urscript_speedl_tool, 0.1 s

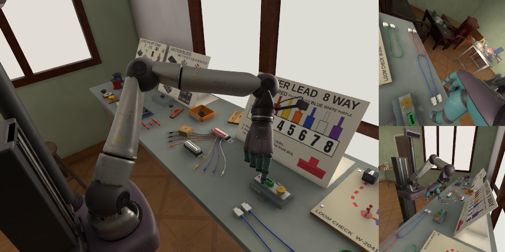R 157 502 517, 0 100 0, -31 0 -95, 47, tips 15 4 124, 15 89 125, 7 43 74, -10 40 66, -22 39 60. Base. Camera 650, -7 53 84, 99 12 0

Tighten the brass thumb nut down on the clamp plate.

halt
